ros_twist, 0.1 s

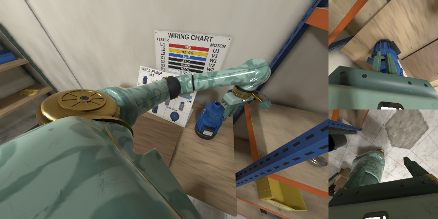R 258 -288 -13, 0 -1 -100, -12 -99 1, 110. L 544 174 212, -1 0 -100, -95 30 0, 14. Base. Head 55 46. Camera 104 66 599, 40 57 -72, 82 -57 0

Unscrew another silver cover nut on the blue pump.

right_twist: {linear: {x: 0.000, y: 0.000, z: 0.000}, angular: {x: 0.00, y: 0.00, z: 0.00}}
right_gripper: {position: 0.110}
left_twist: {linear: {x: -0.002, y: -0.005, z: 0.002}, angular: {x: -0.05, y: -0.02, z: 1.59}}
left_gripper: {position: 0.000}
cmd_vel: {linear: {x: 0.000, y: 0.000}, angular: {z: 0.00}}
head: {pan: 0.00, tilt: 0.00}
